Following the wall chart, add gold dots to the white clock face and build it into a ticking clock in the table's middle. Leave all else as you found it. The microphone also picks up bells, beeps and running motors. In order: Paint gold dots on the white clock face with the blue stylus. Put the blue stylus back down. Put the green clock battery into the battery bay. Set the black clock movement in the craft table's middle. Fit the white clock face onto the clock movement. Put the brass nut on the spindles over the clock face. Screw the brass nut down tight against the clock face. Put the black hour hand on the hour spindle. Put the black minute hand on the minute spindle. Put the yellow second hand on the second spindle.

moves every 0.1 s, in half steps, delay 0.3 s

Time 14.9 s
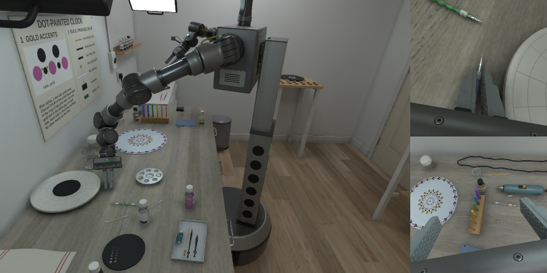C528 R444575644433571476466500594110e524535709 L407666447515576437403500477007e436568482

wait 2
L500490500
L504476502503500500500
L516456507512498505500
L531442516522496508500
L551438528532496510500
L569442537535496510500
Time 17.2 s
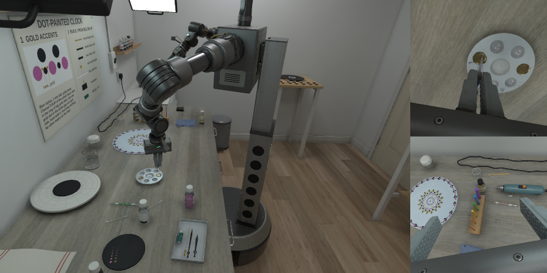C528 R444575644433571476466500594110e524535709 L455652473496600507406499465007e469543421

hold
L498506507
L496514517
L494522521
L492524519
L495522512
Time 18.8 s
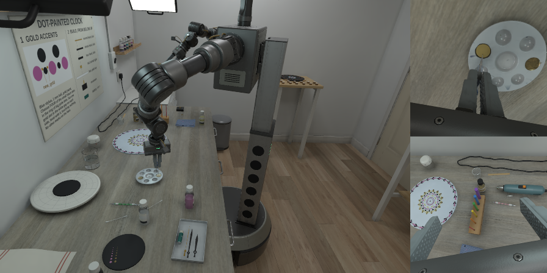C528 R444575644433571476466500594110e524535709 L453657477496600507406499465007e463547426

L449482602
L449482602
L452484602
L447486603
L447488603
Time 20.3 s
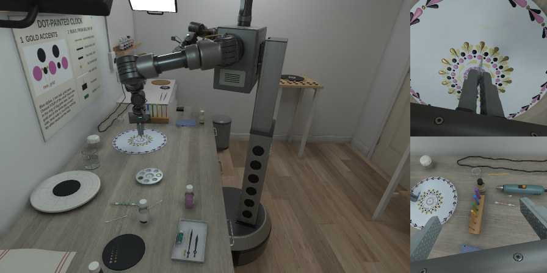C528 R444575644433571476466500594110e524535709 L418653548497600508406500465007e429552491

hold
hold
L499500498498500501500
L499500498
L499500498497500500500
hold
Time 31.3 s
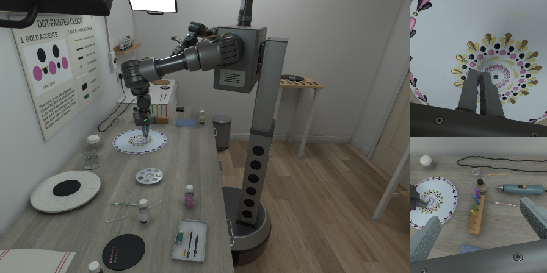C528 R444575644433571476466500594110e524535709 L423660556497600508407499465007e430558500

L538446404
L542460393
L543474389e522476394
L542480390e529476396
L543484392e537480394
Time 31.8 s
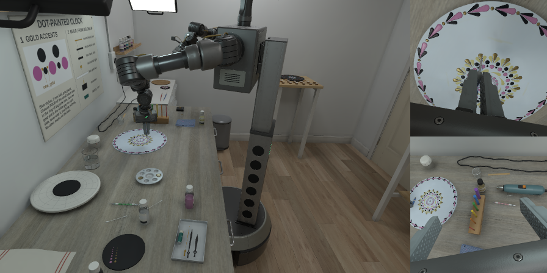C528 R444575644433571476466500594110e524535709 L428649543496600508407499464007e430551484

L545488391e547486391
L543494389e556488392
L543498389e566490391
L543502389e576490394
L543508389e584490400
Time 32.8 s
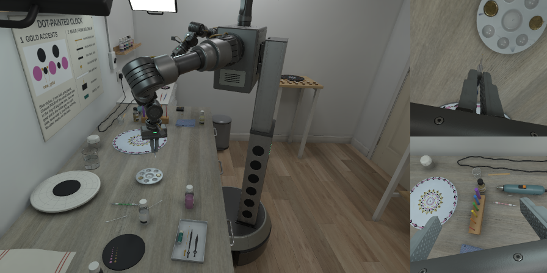C528 R444575644433571476466500594110e524535709 L449646488497600508407500465007e457543430

hold
hold
hold
L500500500
L498504501
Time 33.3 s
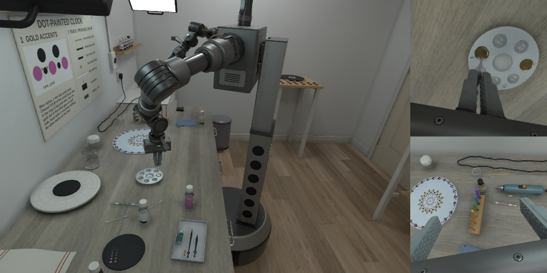C528 R444575644433571476466500594110e524535709 L454653475497600508407500465007e467544423

L498512507
L498520510
L496524508
L498522504
L498516501
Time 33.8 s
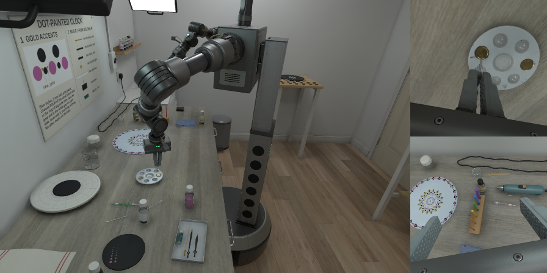C528 R444575644433571476466500594110e524535709 L454654476497600508407500464007e466544423

L500510500
hold
L500498500
L500490500
L494482515
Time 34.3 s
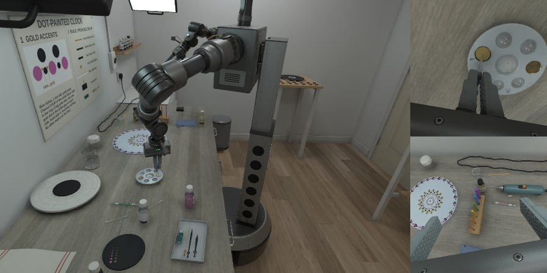C528 R444575644433571476466500594110e524535709 L453658477497600508407500464007e464547425

L483478542
L470478574
L461480594e424506571
L456482607
L456484607
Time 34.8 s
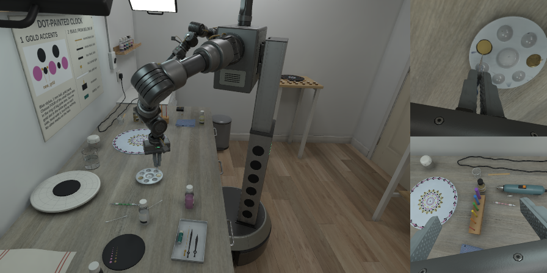C528 R444575643433571476466500594110e524535709 L452656480496600508407499464007e462547427

L458486607
L458486607
L457488608
L457490608e450500603
L457494608e457500605
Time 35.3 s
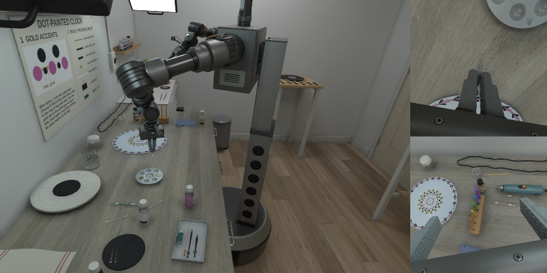C528 R444575644433571476466500594110e524535709 L442651506497600508407500464007e444549448

L457496608e464500605
L458502607e473504605
L459510604
L461524594
L468540581
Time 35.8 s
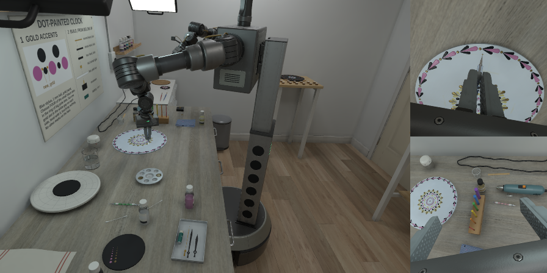C528 R444575644433571476466500594110e524535709 L431649533497600508407500464007e432550474

L479542553
L489530525
L497518503
L500512497
L500508497
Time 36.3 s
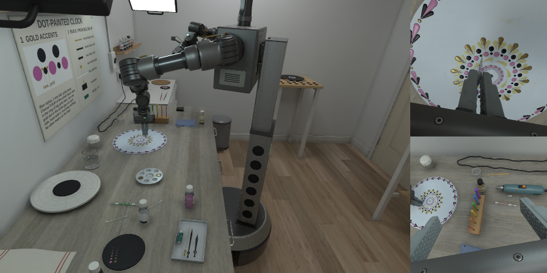C528 R444575644433571476466500594110e524535709 L422656555497600507407500465007e430555497

hold
hold
hold
hold
hold
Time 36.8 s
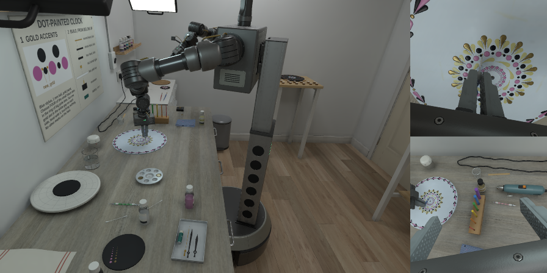C528 R444575644433571476466500594110e524535709 L422659555497600508407500465007e430557498

hold
hold
L500502500
hold
L502502499
hold
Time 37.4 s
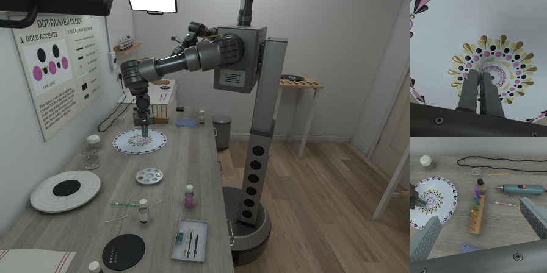C528 R444575644433571476466500594110e524535709 L422659555497600508407500464007e430557498

hold
L500500500
hold
hold
hold
L500502500
L500502500498500501500
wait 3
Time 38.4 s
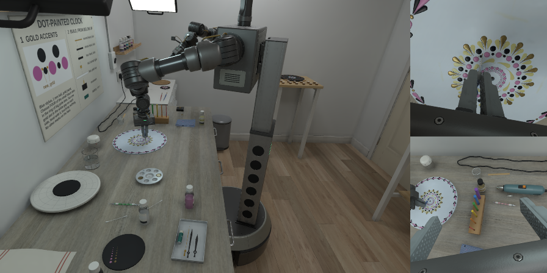C528 R444575644433571476466500594110e524535709 L422660555497600508407500464007e430558498

hold
L500496500
L499492498
L495492497
L490496490
L486500486502500499500
L482502484
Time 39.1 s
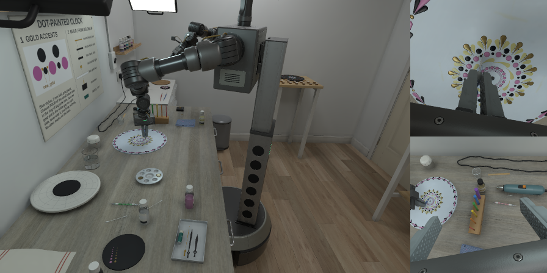C528 R444575644433571476466500594110e524535709 L422659555496600507407499464007e430557498

L488502489
L493502495
hold
L500502500
hold
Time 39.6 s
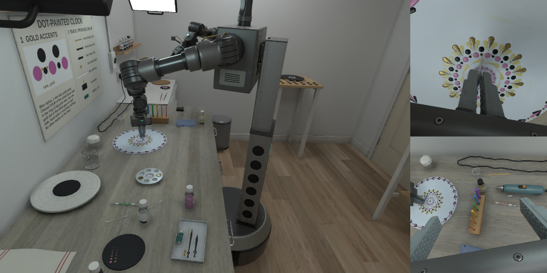C528 R444575644433571476466500594110e524535709 L419659552497600508407500464007e430557496

hold
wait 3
L500502500
hold
L500504500
hold
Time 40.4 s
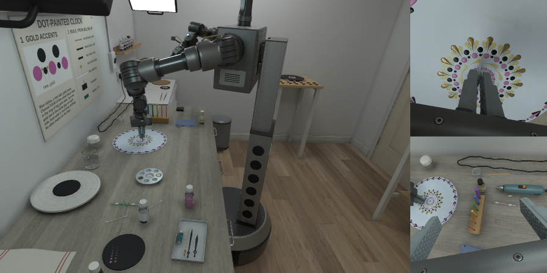C528 R444575644433571476466500594110e524535709 L418659552497600508407500464007e430557496

hold
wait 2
L500496500
L502492499
L505492503
L509498505
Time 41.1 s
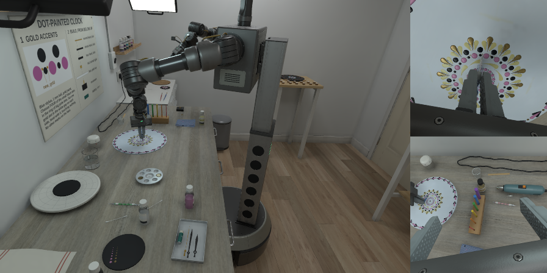C528 R444575644433571476466500594110e524535709 L418660552497600508407499465007e430557496

L508502506
hold
L501502502
hold
hold
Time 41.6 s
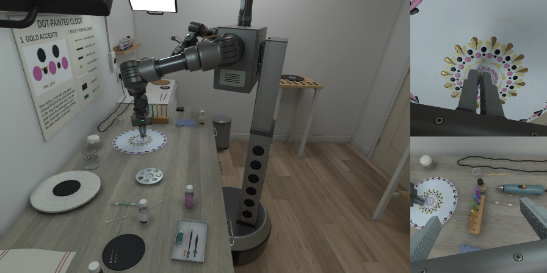C528 R444575644433571476466500594110e524535709 L420659553497600508407500465007e430557496

hold
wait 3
L500502500
hold
L500502500
hold
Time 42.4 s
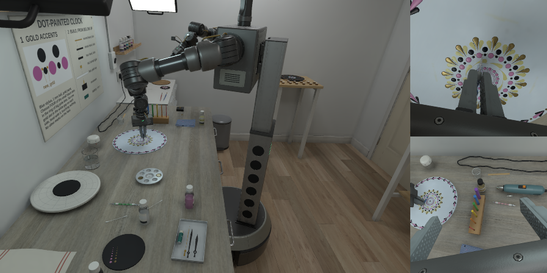C528 R444575644433571476466500594110e524535709 L420659553497600508407500464007e430557496

hold
hold
hold
hold
L500502500
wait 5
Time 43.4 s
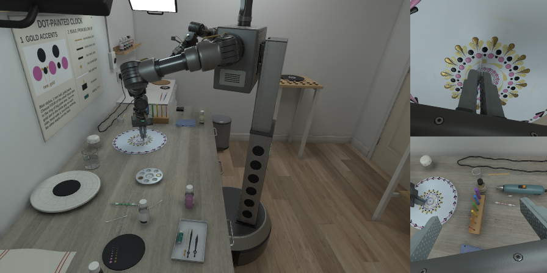C528 R444575644433571476466500594110e524535709 L420660553497600508407500464007e430558496

L504490492e496486495
L509476482
L518454456
L530442429
L539446409
L545460401
L547474397
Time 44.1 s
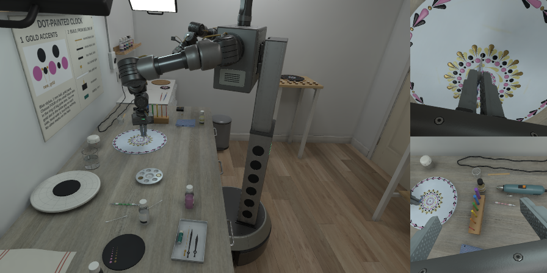C528 R444575644434571476466500594110e524535709 L422654547496600508407499464007e430554492

L546478395
L546484395e538482399
L547488394e545480398
L549494392e555486397
L547498394e562486399
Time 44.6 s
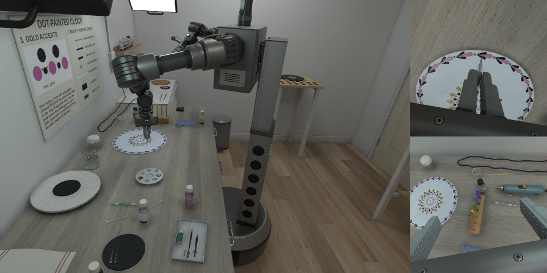C528 R444575644433571476466500594110e524535709 L433645522496600508407499464007e434547465

L549504392e574492398
L547508394e582492401
L547520397
L543532405
L535540422
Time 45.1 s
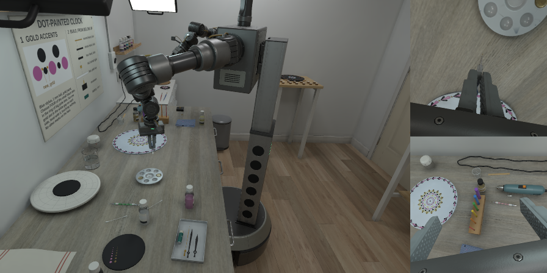C528 R444575644434571476466500594110e524535709 L445644495497600508407500464007e449543439

L522538445
L511524473
hold
hold
L501500502
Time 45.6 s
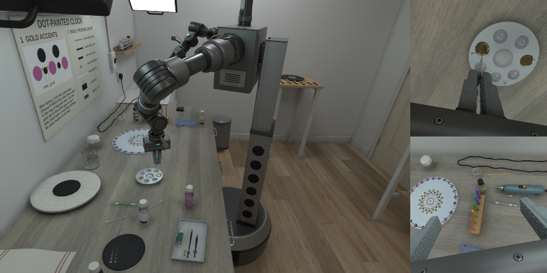C528 R444575644433571476466500594110e524535709 L454652476497600508407500465007e466544423

hold
L500504503
L498512507
L496520508
L498524507
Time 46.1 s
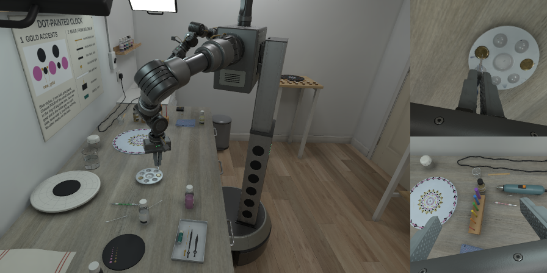C528 R444575644433571476466500594110e524535709 L454653475497600508407500464007e467544423

L498522504
L500516503
L500510500
hold
L500498500
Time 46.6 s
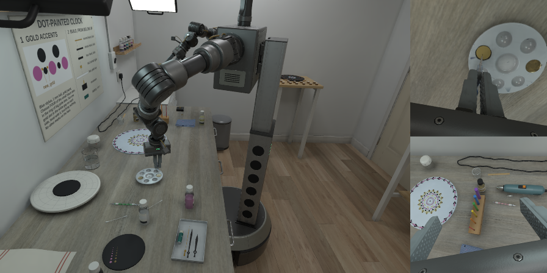C528 R444575644433571476466500594110e524535709 L454658477497600508406500465007e464547425

L500488500
L494482518
L482478551
L471478584e435508559
L464480605e417508581
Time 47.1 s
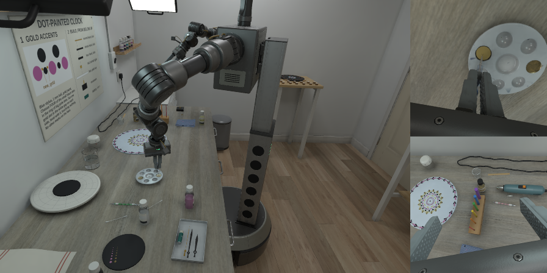C528 R444575644433571476466500594110e524535709 L454658477497600508406500465007e464547425

L460482616e414510597
L460484616e420510605
L460486616e427506607
L460488616
L460488616
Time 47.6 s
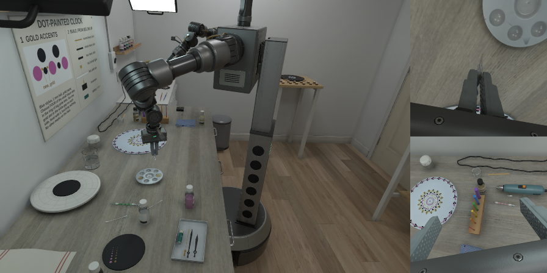C528 R443575644434571476466500594110e524535709 L446653500497600508407500465007e449549440

L459490617
L460492618
L463496616e469500614
L462500614
L459508614
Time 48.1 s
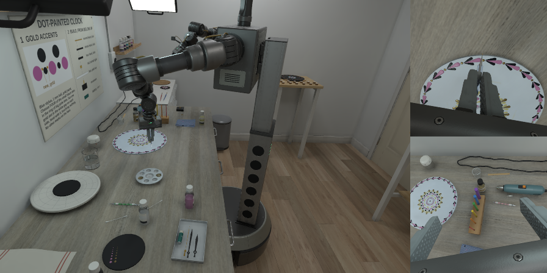C528 R444575644433571476466500594110e524535709 L435650529497600508407500464007e434550468

L462522609501500502500
L468538596
L478542565
L489532530
L497522505
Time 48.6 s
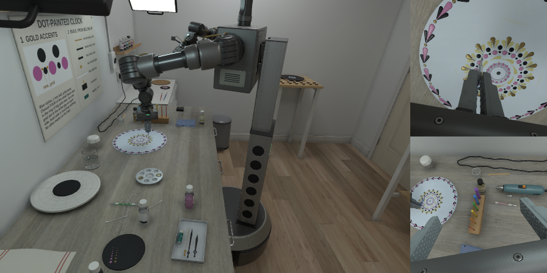C528 R444575644433571476466500594110e524535709 L426652557497600508407500464007e429553496

L500514497
hold
L502504499
hold
hold
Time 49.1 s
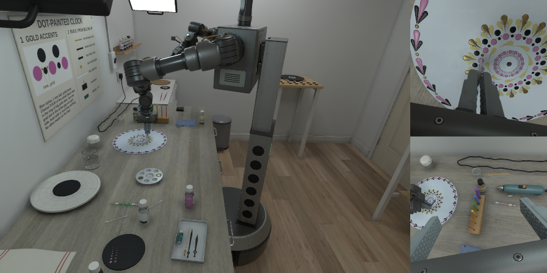C528 R444575644433571476466500594110e524535709 L424659564496600508407499465007e431558506

hold
hold
hold
hold
L500502500
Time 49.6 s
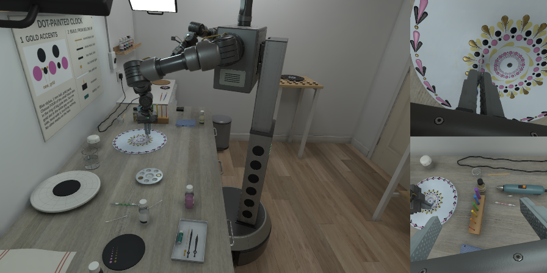C528 R444575644433571476466500594110e524535709 L424659564496600508407499465007e431558506

hold
L500502500
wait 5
L500502500
hold
hold
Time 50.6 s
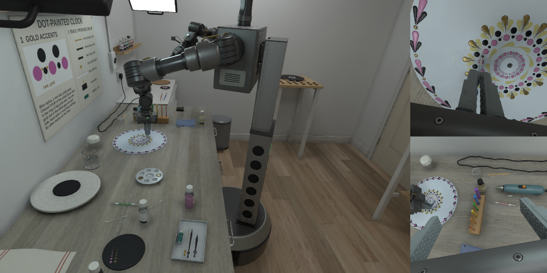C528 R444575644433571476466500594110e524535709 L424660564496600508407499465007e431559506

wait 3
L500496500
L500492500
L499492506
L499498511
L498502510
L498504504
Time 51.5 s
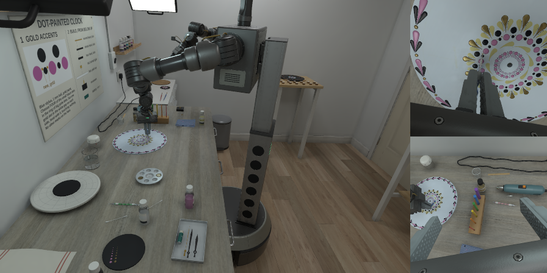C528 R444575644433571476466500594110e524535709 L424659564496600508406499465007e431558506

hold
hold
hold
hold
hold
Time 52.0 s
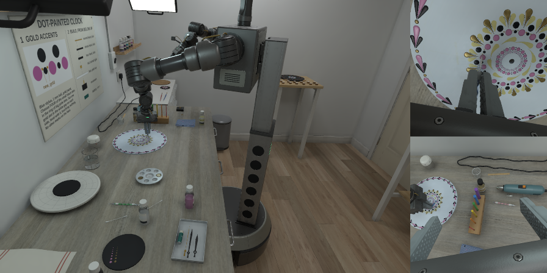C528 R444575644433571476466500594110e524535709 L423659565496600508407499465007e431559507

hold
hold
hold
L500500500500498500500
hold
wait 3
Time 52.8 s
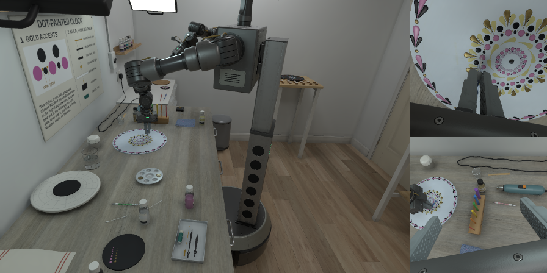C528 R444575644433571476466500594110e524535709 L423659565496600508407499464007e431559507

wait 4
L500502500
hold
L500502500
L500500500498500501500
hold
hold
hold
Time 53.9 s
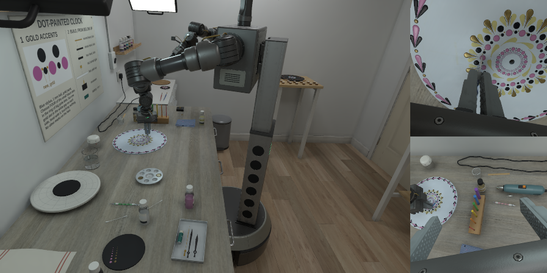C528 R444575644433571476466500594110e524535709 L423660565496600508407499464007e431559508

L500496500e497492500
L499492498e496488498
L501488494
L505486491
L508484481
L510484474
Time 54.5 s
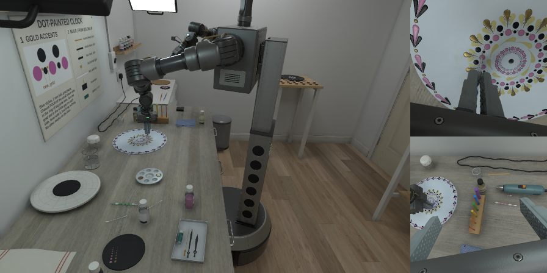C528 R444575644433571476466500594110e524535709 L423659565496600507407499464007e431558508

L511486473
L509490477
hold
L502498496
hold
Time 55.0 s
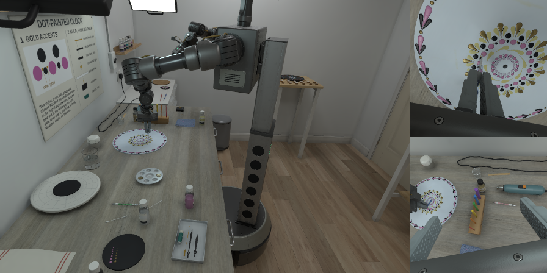C528 R444575644433571476466500594110e524535709 L425655561495600507407498464007e430555503

hold
hold
L500490497
L498480488
L492464455490502498500
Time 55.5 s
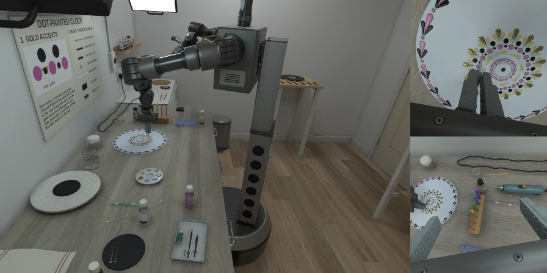C528 R444575644433571476466500594110e524535709 L426655559496600507407499464007e430555501

L487454418482504494500
L482458390476504493500e491448458
L482470380476504493500
L480484379476504493500
L480492379476504493500
